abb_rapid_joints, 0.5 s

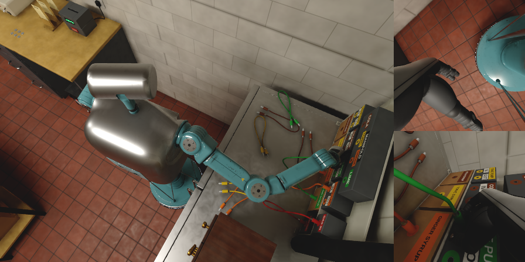R joints -42 66 62 72 61 -51 -40, 257 -834 1215, -9 -57 -82, 99 -16 0, 2, tips 18 34 106, 19 58 107, 6 45 63. L joints 5 6 -33 25 17 -39 25, 94 231 657, -75 -4 -66, -65 -16 75, 96, tips 15 12 123, 21 -106 124, 4 -106 125. Torso joints 525. Base. Camera -243 -420 2282, 33 20 -92, 42 -91 -5
T_ROB_R: MoveAbsJ [-42.0,66.4,62.0,72.3,60.8,-51.0,-39.5], vmax, fine, tool0;
T_ROB_R: g_MoveTo 2.0;
T_ROB_R: Set_thumb [17.9,34.4,105.9];
T_ROB_R: Set_index [18.7,57.9,107.1];
T_ROB_R: Set_middle [5.9,45.0,62.7];
T_ROB_L: MoveAbsJ [5.4,6.1,-32.9,24.8,17.4,-39.0,25.2], vmax, fine, tool0;
T_ROB_L: g_MoveTo 96.0;
T_ROB_L: Set_thumb [15.2,12.0,123.1];
T_ROB_L: Set_index [21.2,-105.7,124.2];
T_ROB_L: Set_middle [4.1,-106.2,125.3];
Set_torso [525.2];
Set_base [0.0,0.0,0.0];

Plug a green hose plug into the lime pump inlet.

T_ROB_R: MoveAbsJ [-41.9,66.2,62.0,72.9,60.2,-51.2,-38.9], vmax, fine, tool0;
T_ROB_R: g_MoveTo 3.7;
T_ROB_R: Set_thumb [17.8,33.2,106.0];
T_ROB_R: Set_index [19.0,59.1,107.7];
T_ROB_R: Set_middle [6.1,45.2,63.2];
T_ROB_L: MoveAbsJ [5.4,6.1,-33.0,25.0,17.3,-39.1,25.4], vmax, fine, tool0;
Set_base [-0.1,-0.3,-0.1];
